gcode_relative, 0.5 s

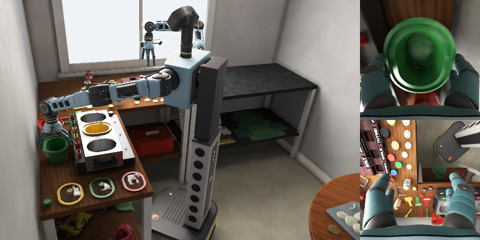R 418 -281 341, -1 0 -100, -71 71 1, 112, tips 19 -66 131, 19 66 131, -19 66 131, -19 -66 131. L 555 448 83, 0 0 -100, 76 65 0, 112, tips 19 70 128, 19 -72 128, -19 -72 128, -19 71 128. Base. Camera -499 1435 1013, 32 -81 -49, -92 -39 6

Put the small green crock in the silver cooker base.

T1 G91 G1 X-0.3 Y0.4 Z0.2
T2 G91 G1 X-0.3 Y-5.0 Z92.6 A0.1 B-0.2 C-11.8 S111.1
T2 M100 (index) 0.0 1.0 0.9
